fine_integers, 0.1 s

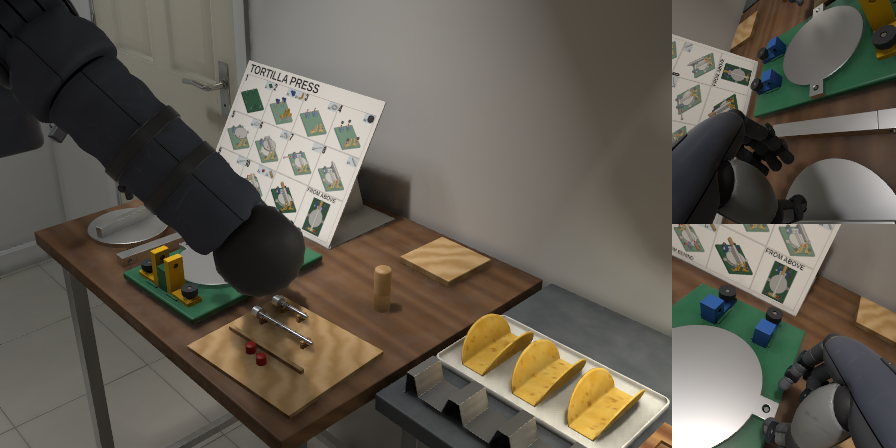R 433 -83 69, -3 31 -95, 100 9 0, 18, tips 15 24 124, 15 70 125, 7 44 68, -10 40 60, -22 41 53. L 404 247 88, 10 7 -99, -57 82 0, 32, tips 15 -23 124, 21 -69 125, 4 -70 125, -12 -71 122, -28 -72 109. Base. Camera -185 -988 699, 59 66 -46, 75 -66 0
43259,-8306,6879,-19450,-21359,-3143,1802,1472,2378,12412,1515,6966,12532,678,4396,6767,-1008,4038,5975,-2215,4086,5329,40448,24734,8757,-9004,28828,593,3237,1522,-2250,12448,2095,-6941,12536,392,-7033,12508,-1241,-7121,12181,-2767,-7202,10900,0,0,0

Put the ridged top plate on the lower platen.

43200,-9004,8481,-19165,-21975,-2680,1829,1494,2394,12411,1516,6972,12531,578,4344,7303,-1017,4087,6177,-2108,3981,5642,40234,26540,8264,-6069,29065,533,2738,1518,-2532,12399,2096,-6790,12537,390,-6903,12508,-1243,-6941,12180,-2760,-7178,10899,-5,0,-2
